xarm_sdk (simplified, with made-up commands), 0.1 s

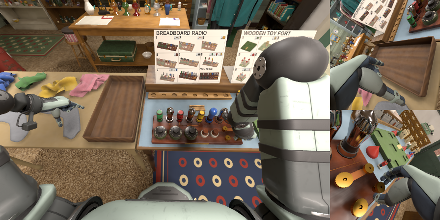R 393 -364 813, 0 0 -100, 27 -96 -1, 33, tips 12 17 104, 20 62 105, 5 62 106, -8 34 55. L 402 388 975, 0 0 -100, -86 50 0, 61, tips 12 11 103, 13 -89 104, 5 -36 62, -9 -34 55. Base. Camera 126 9 1396, 59 1 -80, 2 -100 1
right.set_servo_cartesian([392.7, -363.8, 812.9, -179.7, 0.1, 15.6])
right.set_gripper_position(350)
right.move_thumb(12.1, 16.6, 104.1)
right.move_index(19.8, 62.3, 105.2)
right.move_middle(5.2, 62.4, 105.5)
right.move_ring(-8.1, 33.8, 55.0)
left.set_servo_cartesian([402.0, 387.6, 974.8, -179.8, -0.1, -120.2])
left.set_gripper_position(643)
left.move_thumb(12.3, 10.8, 103.1)
left.move_index(12.6, -88.9, 103.8)
left.move_middle(4.9, -36.4, 62.2)
left.move_ring(-8.7, -33.7, 54.9)
base.move(0.0, 0.0, 0.0)

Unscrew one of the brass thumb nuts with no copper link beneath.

right.set_servo_cartesian([392.5, -363.6, 812.9, -179.7, 0.1, -9.6])
right.move_thumb(12.2, 16.3, 104.2)
right.move_index(19.8, 62.5, 105.0)
right.move_middle(5.2, 62.4, 105.6)
right.move_ring(-8.1, 33.7, 54.6)
left.set_servo_cartesian([402.0, 387.0, 975.0, -179.8, -0.2, -120.2])
left.set_gripper_position(647)
left.move_thumb(12.4, 10.8, 103.2)
left.move_index(12.6, -89.8, 103.7)
left.move_middle(4.9, -36.4, 62.3)
left.move_ring(-8.7, -33.7, 54.6)
